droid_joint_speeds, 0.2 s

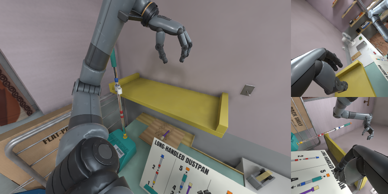R joints 56 67 -108 130 -93 -44 119, 327 40 1072, 61 60 -52, -3 67 74, 0, tips 15 38 123, 24 48 124, 6 50 124, -13 51 121. L joints 43 88 22 108 126 -95 -15, 423 294 1487, 26 -11 -96, -43 88 -21, 41, tips 17 -18 124, 26 -76 125, 6 -76 125, -15 -75 121. Torso joints 776. Head 50 31. Camera 108 69 1554, 55 66 -52, 77 -64 0

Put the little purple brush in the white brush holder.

[0.00, 0.00, 0.00, 0.00, 0.00, 0.00, -0.01, 1.00, 0.000, 0.000, 0.000, 0.000, 0.000, 0.000, 0.000, 0.000, 0.000, 0.000, 0.000, 0.000, -0.88, -0.69, 0.82, 0.74, -0.20, -0.05, -0.22, 0.57, 0.000, 0.000, 0.000, 0.000, 0.000, 0.000, 0.000, 0.000, 0.000, 0.000, 0.000, 0.000, 0.000, 0.00, 0.00]
